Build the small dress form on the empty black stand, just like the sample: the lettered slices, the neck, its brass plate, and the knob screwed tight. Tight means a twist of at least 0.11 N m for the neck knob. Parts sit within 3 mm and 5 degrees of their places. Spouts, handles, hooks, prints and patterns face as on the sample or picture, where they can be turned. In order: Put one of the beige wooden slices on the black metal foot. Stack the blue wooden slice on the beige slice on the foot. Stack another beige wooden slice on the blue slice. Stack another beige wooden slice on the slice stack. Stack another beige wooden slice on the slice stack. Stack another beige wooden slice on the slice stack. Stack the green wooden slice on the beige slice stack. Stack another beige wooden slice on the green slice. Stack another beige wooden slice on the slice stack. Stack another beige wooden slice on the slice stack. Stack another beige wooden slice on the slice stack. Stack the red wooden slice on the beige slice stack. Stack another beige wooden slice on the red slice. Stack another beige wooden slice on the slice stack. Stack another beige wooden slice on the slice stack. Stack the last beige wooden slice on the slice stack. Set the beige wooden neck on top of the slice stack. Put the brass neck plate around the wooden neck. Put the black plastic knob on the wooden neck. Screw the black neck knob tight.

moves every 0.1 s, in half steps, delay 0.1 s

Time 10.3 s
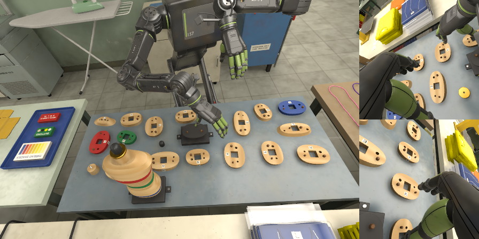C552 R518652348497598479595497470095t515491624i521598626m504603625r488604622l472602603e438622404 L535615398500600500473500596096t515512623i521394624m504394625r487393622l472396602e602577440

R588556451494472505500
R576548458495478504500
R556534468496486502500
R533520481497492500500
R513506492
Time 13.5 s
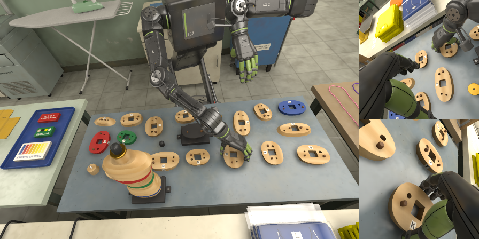C552 R538678336498597475600500490079t516500624i521593625m504594625r487591622l472593607e465626405 L550624397500600500476500597096t515511624i521400626m504396625r487395622l472397603e618587451

Rt501537497i499481501m500489500r500495500e502494497 L599556498499510502500e569538582
Rt501536496i499477500m500485499l500498501 L599556498499510502500e558540582
Rr501495500 L599556498500510500500e551534584
R499496502 L599556498500510500500e538524578
R497478500t501537495r501499500 L597556497498510499500
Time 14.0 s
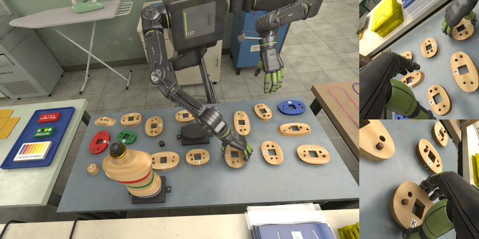C552 R538678336498597474600500490077t515503625i521594626m504595625r487588621l473591609e465626404 L578641397499600500486500599096t515510624i521400626m504396625r487395622l472397603e633596474

R496454502 L597554497498510499500
R493422503500506500500 L597554497500510500500
R487400505501514498500 L597554497500510500500
R469404513502528497500 L594552498498508499500
R451420522504542498500 L587550497498506499500
